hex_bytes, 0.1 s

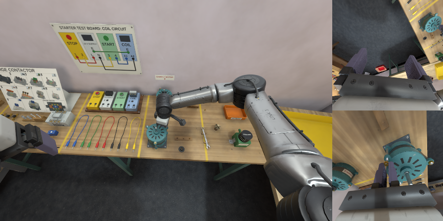R -10 628 363, 0 100 0, -30 0 -95, 9. L -288 270 71, 0 100 0, 80 0 60, 94. Base. Camera 763, 0 81 59, 100 0 0

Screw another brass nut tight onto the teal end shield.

80680E827800800800FFD800800800800800800000800800800
